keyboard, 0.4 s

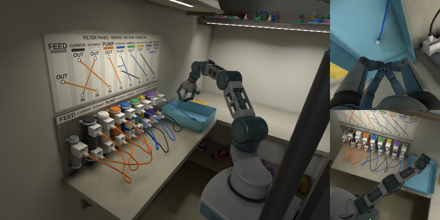R 163 460 1268, -25 93 26, -92 -31 22, 8, tips 0 -14 154, 11 0 153, 0 13 154, -11 0 153. Base. Camera 1472, 3 40 92, 100 -8 0

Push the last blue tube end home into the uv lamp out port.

> d7 f75 w24 k5 e10 l6 x8 thumb 0 21 -12 index -30 0 -20 middle 0 -29 -21 ring 30 0 -20
